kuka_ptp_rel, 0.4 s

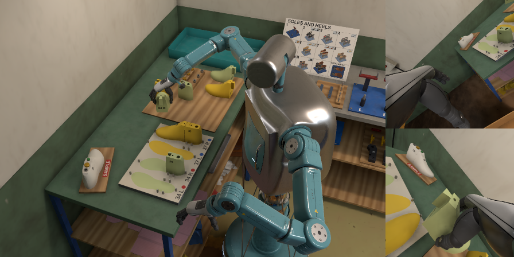R joints 89 94 -98 116 55 -50 50, 432 -476 974, 1 0 -100, 97 -24 1, 61, tips 14 8 125, 21 82 126, 4 87 125. L joints 40 69 -11 115 83 -82 2, 450 350 1099, 0 0 -100, -87 50 0, 96, tips 15 12 123, 21 -106 124, 4 -106 125. Torso joints 337. Base. Camera 619 1122 2246, -15 -72 -67, -97 23 -3

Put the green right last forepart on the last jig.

R: PTP_REL {A1 -0.58, A2 -5.97, A3 1.51, A4 -4.40, A5 10.70, A6 4.88, A7 -18.94}
R: GRIP(46.8)
